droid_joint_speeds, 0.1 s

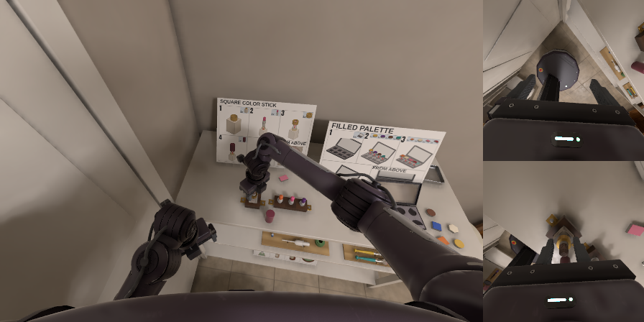R joints 50 8 -63 48 -73 -40 74, 520 -52 901, 0 0 -100, 66 -76 0, 38. L joints -25 13 -23 132 6 -104 53, 284 132 1014, 0 0 -100, 53 -85 0, 110. Torso joints 930. Base. Camera 129 0 1633, 61 -1 -80, -1 -100 0

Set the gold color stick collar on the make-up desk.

[0.01, -0.01, -0.01, -0.01, 0.00, 0.01, -0.03, 0.65, 0.00, 0.00, 0.00, 0.00, 0.00, 0.00, 0.00, 0.00, 0.000, 0.000, 0.000, 0.00]
